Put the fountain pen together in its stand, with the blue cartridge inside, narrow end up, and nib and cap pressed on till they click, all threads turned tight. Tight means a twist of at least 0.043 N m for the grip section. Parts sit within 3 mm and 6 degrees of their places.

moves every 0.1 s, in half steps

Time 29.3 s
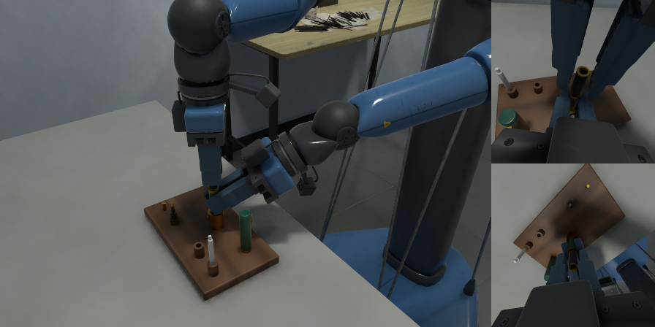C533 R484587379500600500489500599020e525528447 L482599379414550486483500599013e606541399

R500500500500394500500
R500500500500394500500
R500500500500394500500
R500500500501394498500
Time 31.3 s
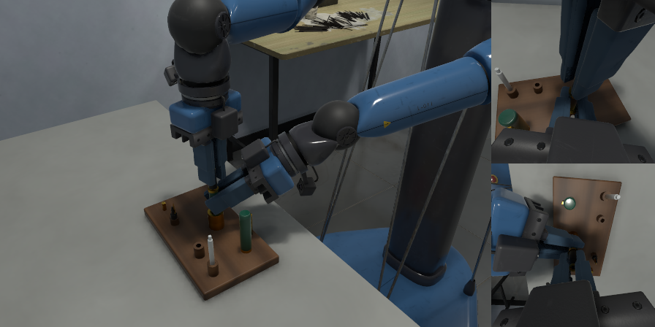C533 R484587379500600500425500434012e525528447 L482599379414550486484500599013e606541399

R502500501500608500500
R499500502500608500500
R499500502500606500500
R500500500500606500500
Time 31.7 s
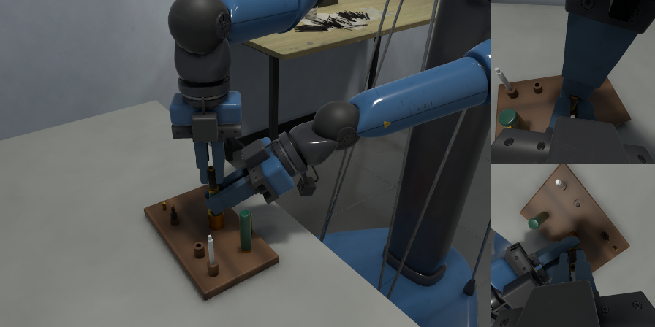C533 R484587379500600500400500510012e525528447 L482599379414550486484500599013e606541399

R502500501500606500500
R502500501500606500500
R502500501501606498500
R502500501501606498500
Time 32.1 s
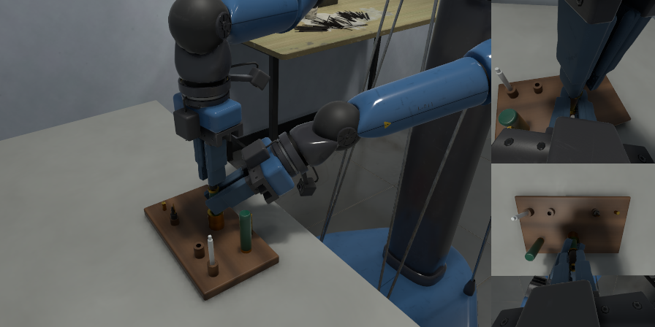C533 R484587379500600500439500579012e525528447 L482599379414549486484500599013e606541399

R502500501500608500500
R502500501500608500500
R502500501501606498500
R502500501501606498500
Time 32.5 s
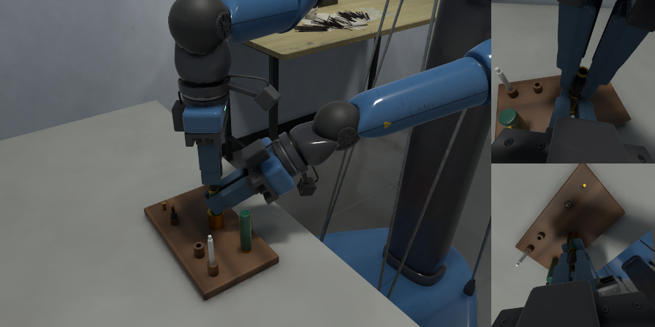C533 R484587379500600500516500599012e525528447 L482599379414550486483500599013e606541399

R502500501500606500500
R502500501500606500500
R502500501500606500500
R500500500501606498500
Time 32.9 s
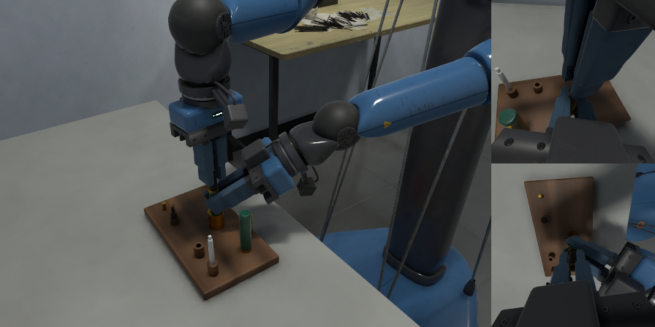C533 R484587379500600500583500556012e525528448 L482599379414550486484500599013e606541399

R500500500501606498500
R500500500500604500500
R502500501500584500500
R502500501500560500510
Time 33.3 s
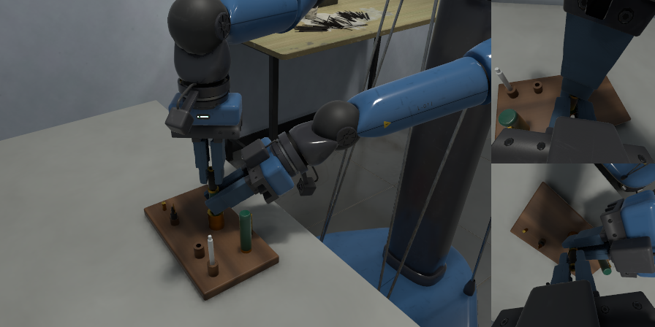C533 R484587379500600500599500485012e525528447 L482599379414550486484500599013e606541399

R502500501500532500508
hold
hold
R500500500501500498500
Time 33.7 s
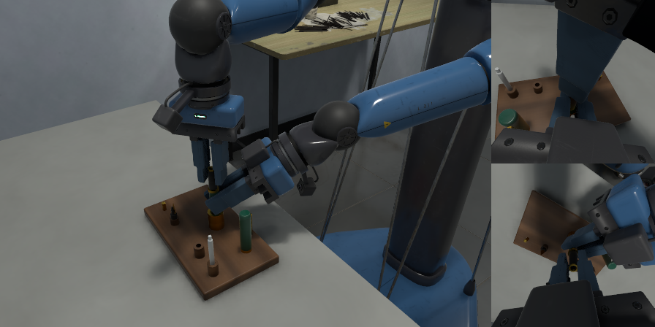C533 R484587379500600500596500471017e526528448 L482599379414550486484500599013e606541399

hold
hold
R500498500
hold
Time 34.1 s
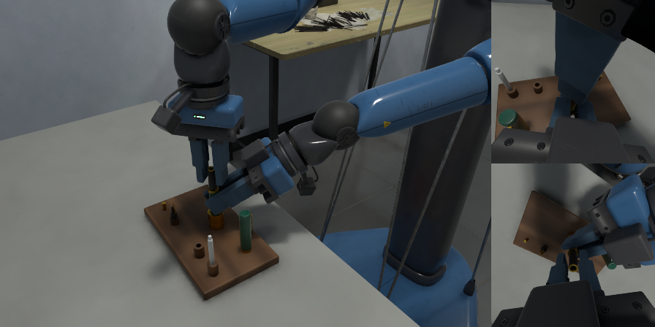C533 R484587379500600500596500470020e525528447 L482599379414550486483500599013e606541399

hold
hold
R500500500500478500500
R500500500500450500500
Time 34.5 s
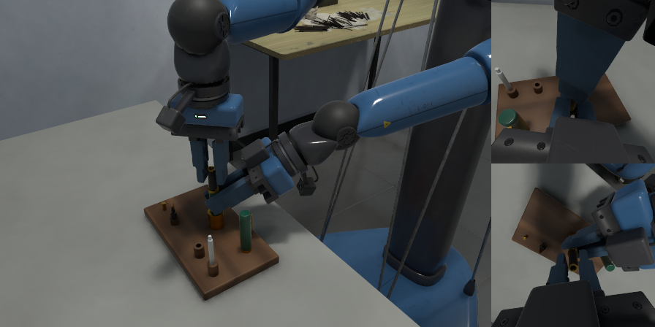C533 R484587379500600500598500483020e525528447 L482599379414550486483500599013e606541399

R500500500500424500500
R500500500500404500500
R500500500500396500500
R500498500500394500500
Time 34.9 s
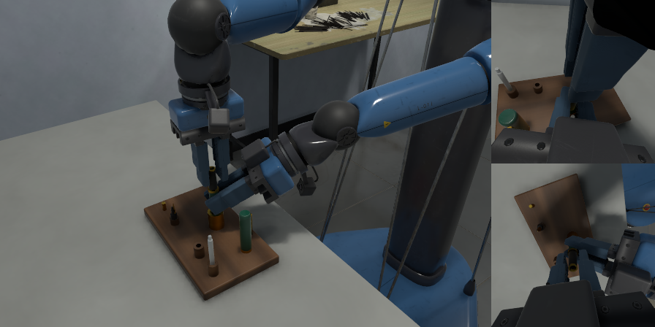C533 R484587379500600500585500552020e525528447 L482599379414550486483500599013e606541399

R500498500500394500500
R500500500500394500500
R500500500500394500500
R500500500500394500500
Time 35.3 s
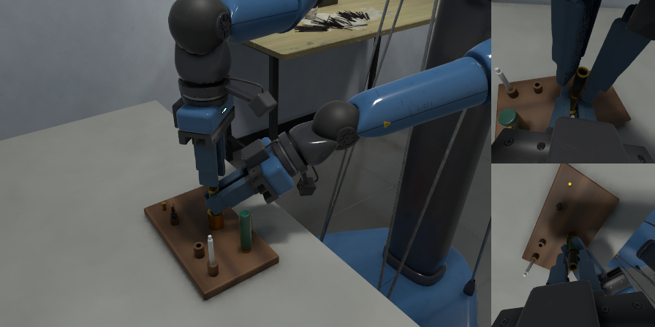C533 R484587379500600500520500598020e525528447 L482599379414550486483500599013e606541399

R500500500501392498500
R500500500501392498500
R500500500500394500500
R500500500500394500500
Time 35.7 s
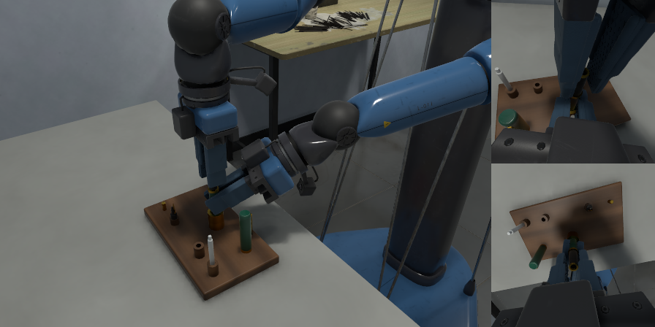C533 R484587379500600500442500582020e525528447 L482599379414550486483500599013e606541399

R500498500500394500500
R500498500500394500500
R500500500500394500500
R500500500500392500500
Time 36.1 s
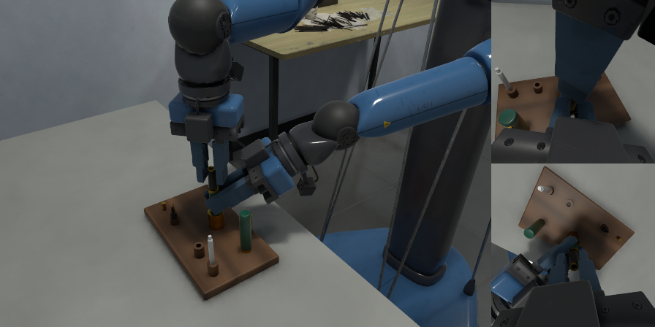C533 R484587379500600500401500514020e525528447 L482599379414550486483500599013e606541399

R499500502501392498500
R499500502501394498500
R500500500500394500500
R501500498500394500500
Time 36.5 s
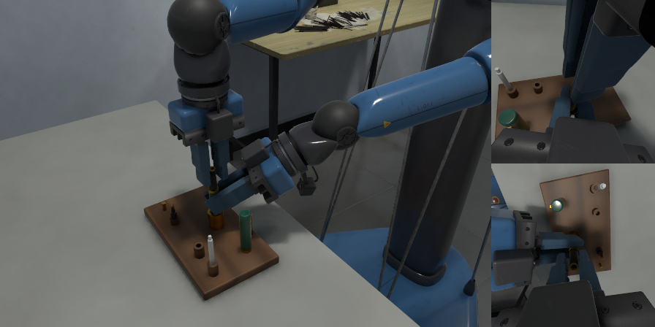C533 R484587379500600501416500445020e525528447 L482599379414550486483500599013e606541399

R500500500500394500500
R500498500498398499480
R500498500498416499500
R500500500500444500500
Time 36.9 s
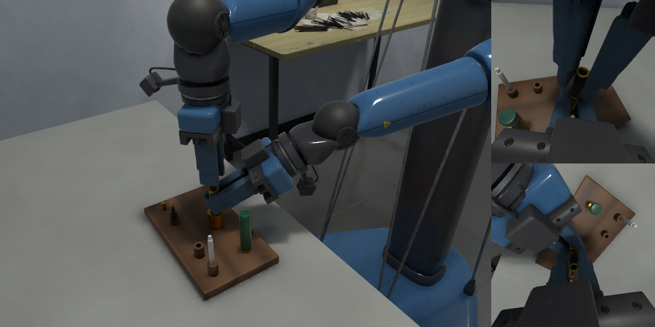C533 R484587379500600500480500402012e525528447 L482599379414550486483500599013e606541399

R500500500500490500500
R500500500500536500500
R500500500500574500500
R500502500502596501500
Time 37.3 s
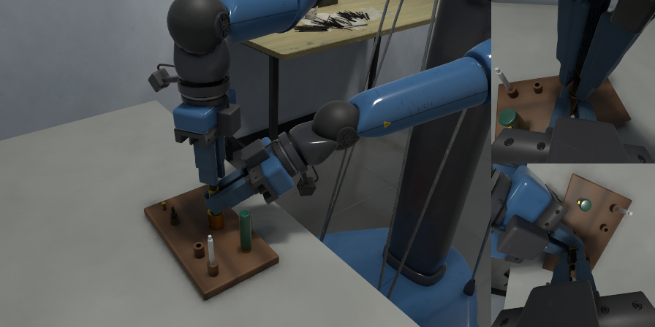C533 R484587379500600500448500415012e525528447 L482599379414550486484500599013e606541399

R499502502502604501500
R501500503500606500500
R501500503500608500500
R502502501502608501500
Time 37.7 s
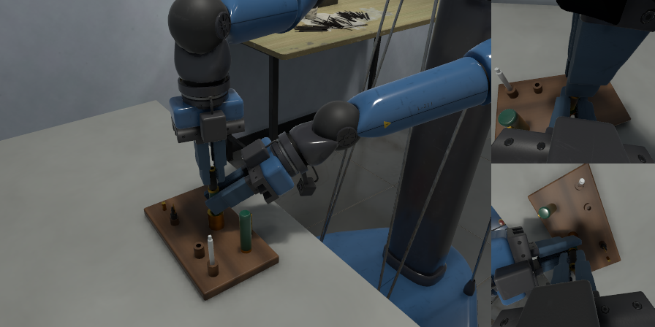C533 R484587379500600500402500480012e525528448 L482599379414550486484500599013e606541399

R502502501503606499500
R502502501501606498500
R501502503500606500500
R501500503500606500500
